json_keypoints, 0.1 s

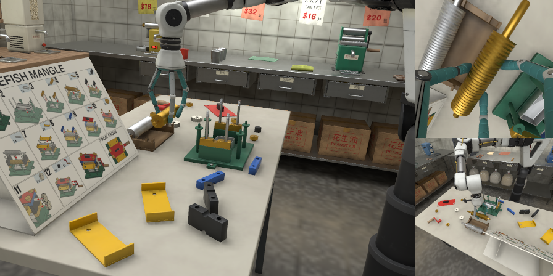R 464 -530 89, 0 0 -100, -87 49 0, 53, tips 0 -28 203, 31 17 200, -31 18 199. Base. Camera 628 553 413, -25 -91 -34, -97 24 6
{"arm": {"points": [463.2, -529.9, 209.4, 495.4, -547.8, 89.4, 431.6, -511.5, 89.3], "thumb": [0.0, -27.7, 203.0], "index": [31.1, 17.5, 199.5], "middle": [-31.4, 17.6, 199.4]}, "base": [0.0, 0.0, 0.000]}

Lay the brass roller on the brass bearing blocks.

{"arm": {"points": [422.5, -500.8, 250.8, 447.8, -514.8, 130.8, 397.1, -486.1, 130.9], "thumb": [0.0, -12.7, 199.4], "index": [29.0, 8.2, 198.3], "middle": [-30.2, 8.2, 198.3]}, "base": [0.1, 0.0, 0.000]}
